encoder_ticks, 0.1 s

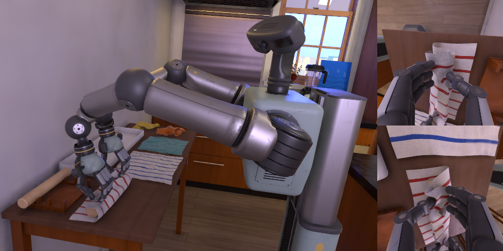R joints 111 2 -135 65 -67 51 -32, 586 -97 70, -27 0 -96, -96 -1 27, 26, tips 0 -21 145, 23 19 147, 0 23 147, -23 19 147. L joints 109 2 -130 64 -71 47 -33, 582 76 64, -26 -1 -97, 97 0 -26, 26, tips 0 21 144, 23 -20 146, 0 -22 147, -23 -19 147. Torso joints 683. Base. Camera 210 829 545, 12 -96 -27, -99 -14 8
3311,2076,511,2787,1286,2623,1680,26,0,-21,145,23,19,147,0,23,147,-23,19,147,3283,2071,571,2771,1240,2578,1675,26,0,21,144,23,-20,146,0,-22,147,-23,-19,147,683,0,0,2048

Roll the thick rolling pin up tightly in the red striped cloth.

3316,2086,522,2803,1292,2598,1692,41,0,-31,145,23,28,146,0,29,147,-23,28,147,3287,2081,582,2786,1248,2554,1688,44,0,31,144,23,-30,146,0,-29,146,-23,-29,146,683,0,0,2048
